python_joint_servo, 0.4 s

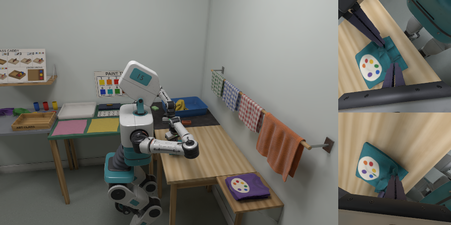R joints 100 35 -88 133 -86 72 -11, 308 -18 59, 7 32 -94, -93 -31 -18, 3. L joints 106 51 -95 135 103 -69 -35, 314 89 60, 3 -33 -94, -88 44 -18, 5. Torso joints 208. Base. Camera -9 -1401 1024, 17 88 -44, 98 -18 2
right.servo_j([1.740, 0.606, -1.532, 2.316, -1.501, 1.263, -0.188])
right.gripper.move(0.003)
left.servo_j([1.849, 0.888, -1.658, 2.354, 1.798, -1.203, -0.605])
left.gripper.move(0.005)
torso.move(0.208)
base.move(0.000, 0.000, 0.000)

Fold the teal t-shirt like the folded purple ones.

right.servo_j([1.707, 0.585, -1.573, 2.343, -1.575, 1.251, -0.192])
right.gripper.move(0.000)
left.servo_j([1.813, 0.880, -1.690, 2.395, 1.711, -1.183, -0.607])
left.gripper.move(0.007)
